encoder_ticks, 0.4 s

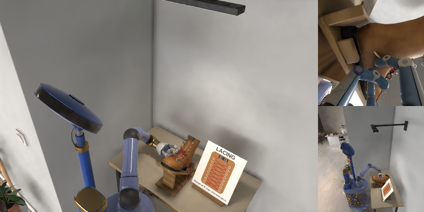R joints -42 57 -18 85 -53 99 140, 510 17 925, -4 -100 -5, 0 -5 100, 26, tips 0 27 99, 16 9 133, -15 9 133. Torso joints 440. Base. Camera -517 -618 2174, 65 50 -57, 62 -79 2
1570,2693,1844,3017,1449,3175,3637,26,0,27,99,16,9,133,-15,9,133,440,0,0,2048

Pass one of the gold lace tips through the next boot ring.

1571,2689,1843,3024,1448,3171,3639,26,0,27,98,15,8,133,-15,9,133,440,0,0,2048
